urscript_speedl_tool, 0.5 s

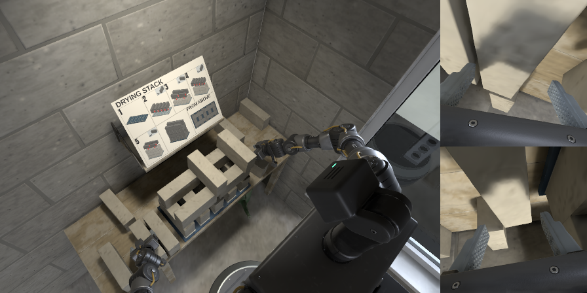R 236 1242 813, -50 77 39, -62 0 -79, 70. L -277 1282 343, -32 76 56, -72 19 -67, 98. Base. Camera 2068, 5 83 56, 100 -5 0

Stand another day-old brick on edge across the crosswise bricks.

speedl(in_tool([0.000, 0.000, 0.000, 0.00, 0.00, 0.00]), a=5) # right
rq_move(93) # right
speedl(in_tool([0.000, 0.001, 0.001, 0.00, 0.00, 0.00]), a=5) # left
rq_move(100) # left
set_base([0.000, 0.000, -0.002])
